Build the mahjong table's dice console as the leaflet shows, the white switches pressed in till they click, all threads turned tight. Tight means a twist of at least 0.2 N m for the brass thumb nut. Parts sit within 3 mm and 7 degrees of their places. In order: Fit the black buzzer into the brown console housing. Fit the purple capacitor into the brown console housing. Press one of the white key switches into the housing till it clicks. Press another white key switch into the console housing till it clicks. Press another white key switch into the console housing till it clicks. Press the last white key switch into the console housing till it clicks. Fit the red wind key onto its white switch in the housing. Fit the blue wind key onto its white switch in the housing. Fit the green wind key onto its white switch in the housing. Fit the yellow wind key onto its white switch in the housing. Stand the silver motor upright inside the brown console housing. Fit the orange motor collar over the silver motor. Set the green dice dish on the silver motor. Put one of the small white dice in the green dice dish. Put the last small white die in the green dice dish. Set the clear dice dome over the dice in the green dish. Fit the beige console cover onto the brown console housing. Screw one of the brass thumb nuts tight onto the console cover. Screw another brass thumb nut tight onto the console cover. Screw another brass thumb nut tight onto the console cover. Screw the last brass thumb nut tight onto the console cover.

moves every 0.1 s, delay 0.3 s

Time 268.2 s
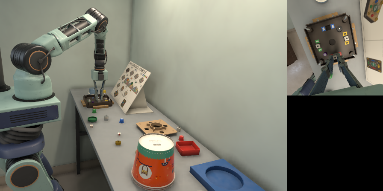C518 R434617597501600500591499541015e440497525

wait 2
R500501501
R501503502
R501505502
R501505501
R500506500
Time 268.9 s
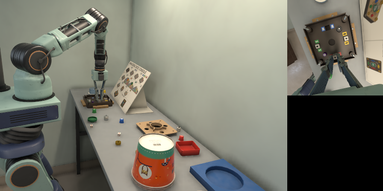C518 R434617597501600500591499541015e440498525

R500508500
R500511500
R499513500
R499498501
hold
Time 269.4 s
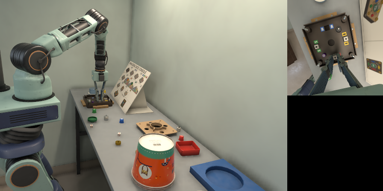C518 R434620597501600500591499541015e440499525

hold
hold
hold
hold
R500499500
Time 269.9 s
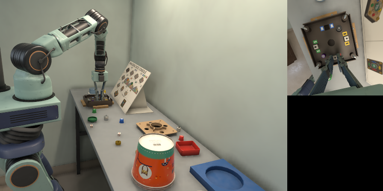C518 R434618597501600499591499541015e440499525

R500501500
R500503500
R500504500
R500505500
R500505500
R500505500
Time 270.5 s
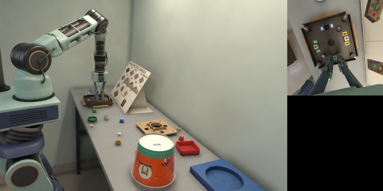C518 R434619597501600500591499541015e440499526

R500505500
R500507500
R500509500
R500511500
R500501501
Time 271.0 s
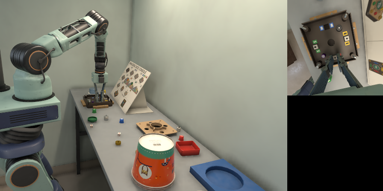C518 R434620597500600500591499541015e440500526

hold
hold
hold
hold
hold
